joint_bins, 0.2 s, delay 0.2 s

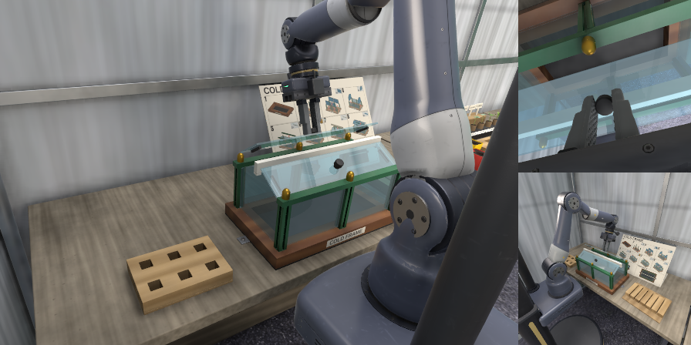R joints 8 31 79 -3 93 -7, 437 -67 219, -39 0 -92, -1 -100 0, 19. Torso joints 535. Base. Camera -160 467 504, 74 -49 -46, -52 -85 6

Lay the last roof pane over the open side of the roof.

127 132 130 127 124 127 0 128 128 128 128
